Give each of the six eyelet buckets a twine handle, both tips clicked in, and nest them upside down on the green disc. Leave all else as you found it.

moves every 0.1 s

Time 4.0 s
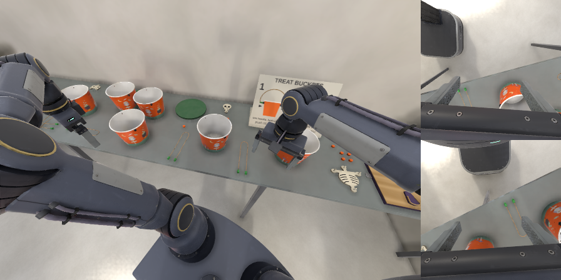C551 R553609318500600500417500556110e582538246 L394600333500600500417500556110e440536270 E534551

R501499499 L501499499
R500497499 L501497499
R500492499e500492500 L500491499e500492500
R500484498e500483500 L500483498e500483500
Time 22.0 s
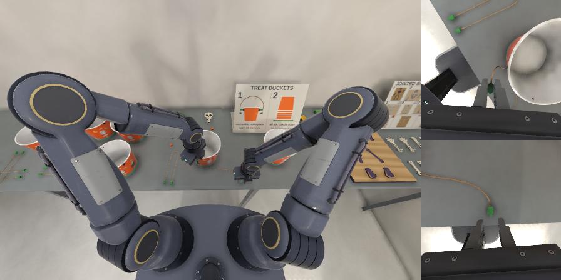C554 R542685317500600500600500506025e583560311 L485654328500600500553500585010e438541296 E500554

R498520514500504500500
R498523514500504500500
R499518508
R499510503
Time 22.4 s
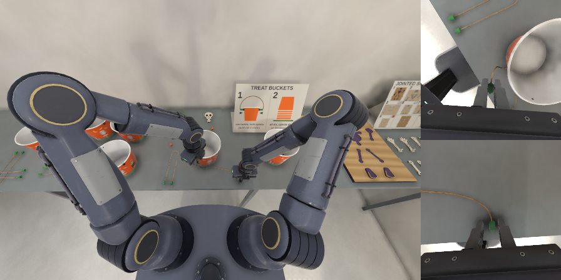C554 R541693322500600499600500501025e581567318 L485654328500600500553500585010e438541296 E500554

hold
hold
R500499499501500500475
hold
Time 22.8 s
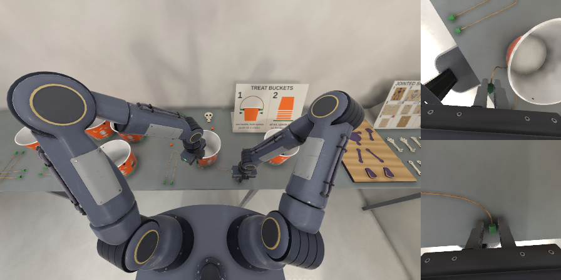C554 R541694322500600500600500501025e581568319 L485654328500600500553500585010e438541296 E500554

hold
hold
hold
hold
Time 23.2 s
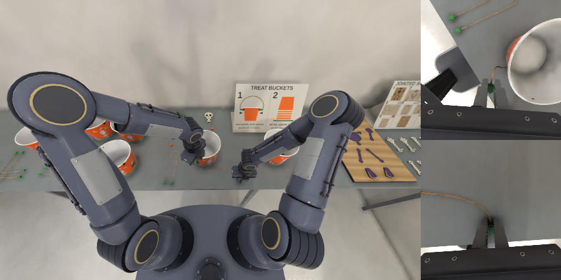C554 R541694322500600500600500501010e581568319 L485654328500600500553500585010e438541296 E500554

hold
hold
R497480499500501500500 L496499503
R495464499500504500500 L492500507500501500500
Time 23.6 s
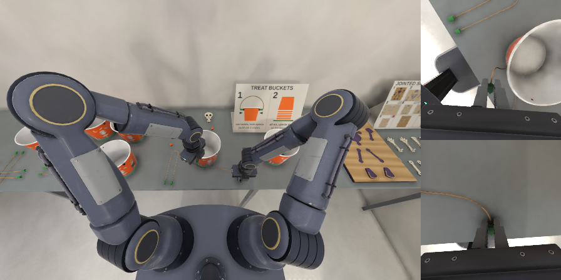C554 R541692322499600500600501501010e581566317 L484654328500600500553500585010e437541296 E500554

R492466498500510499500 L489499509500502500500
R491481497499516500500 L489500508500502500500
R489488498499520500500 L490500509
R488490498500521500500 L490500509500501500500
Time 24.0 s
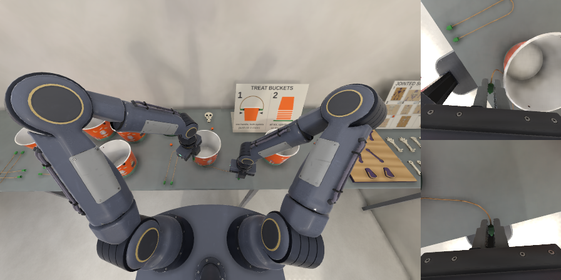C554 R537681322500600500597500477010e580558311 L480654333500600500554500584010e435542297 E500554

R487490498500520500500e493495499 L490499509500502500500
R487490498500520500500e493495498 L490499509
R487491498500520500500e492495498 L490500509500502500500
R487491498500520500500 L490500509
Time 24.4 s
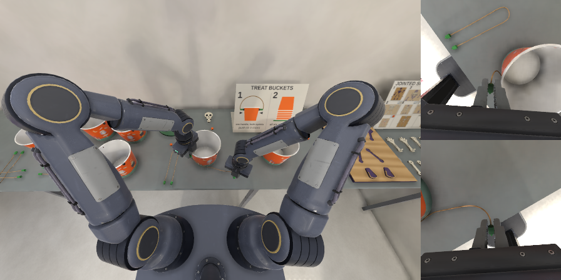C554 R531677321500600500587500450010e576555310 L475654337500600500557500582010e433543297 E500554

R487491498500520500500 L490499508501502500500
R487491498500521500500 L490499508
R487491497500521500500 L490499509500502500500
R487490497500520500500 L490500509
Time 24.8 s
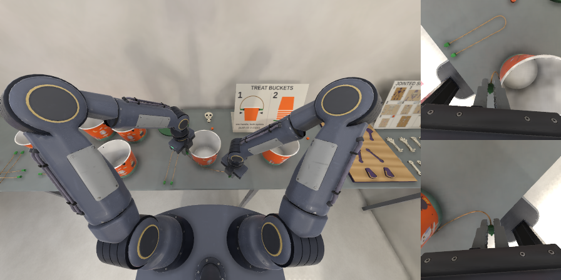C554 R526673321500600500569500427010e572552309 L471654341500600500559500581010e431544298 E500554

R488490498500520500500 L490500509500501500500
R487490498500520500500 L490499509501501500500
R487491498500521500500 L490499509501502500500
R487491498500520500500 L490500508500502500500
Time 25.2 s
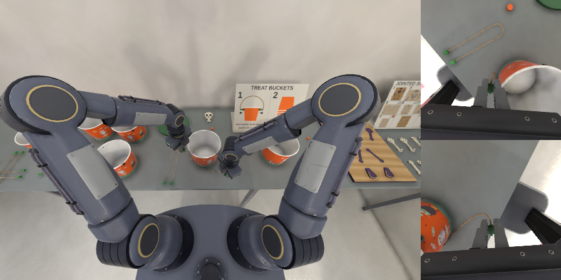C554 R521669320500600500545500410010e568549307 L467654345500600500561500580010e429545298 E500554

R488491498500520500500 L490500509
R488491498500520500500 L491499509500501500500
R487491497500520500500 L491499508500502501500
R487490497500520500500 L491499508
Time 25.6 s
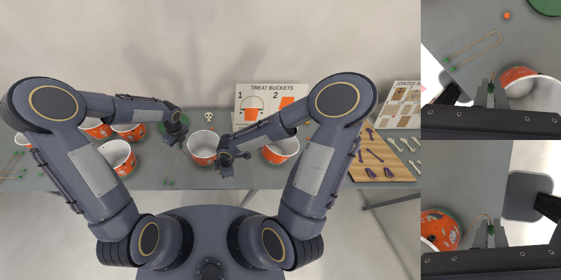C554 R516666319500600500517500402010e563547305 L463654349500600500562500578010e427546299 E500554

R488490498500520500500 L490500509500502500500
R488490498500520500500 L490500509
R487491498500520500500 L490500508501502500500
R487491498500520500500 L490499509
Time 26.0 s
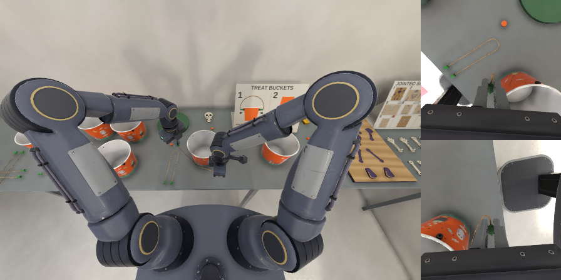C554 R511662319500600500488500401010e559544303 L459654353500600500564500577010e426548300 E500554

R487491498500520500500 L490499509500501500500
R488490498500520500500 L491499509500501500500
R488490498500521501500 L492499509500502500500
R488490498500521501500 L493500509
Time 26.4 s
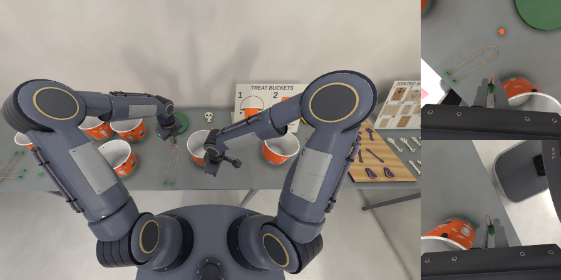C554 R505658319500600500460500408010e556542300 L456654357500600500566500575010e424549302 E500554

R488491498500520500500 L497501512500502500500
R490492499500519500500 L502503516
R494494503500518500500 L513505523
R500497508500515500500 L522508527
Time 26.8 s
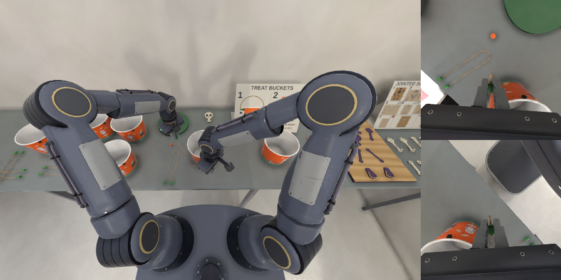C554 R502655319500600500437500422010e553541298 L458656365500600500567500575010e425553307 E500554

R512502518500508500500 L518506519
R522506524
R518505518
R508502507501500500500
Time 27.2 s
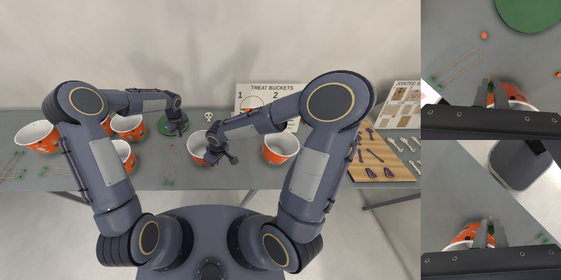C554 R508657327500600500434499425010e555542300 L461657369500600500567500575010e428556311 E500554

hold
hold
L501499499
hold
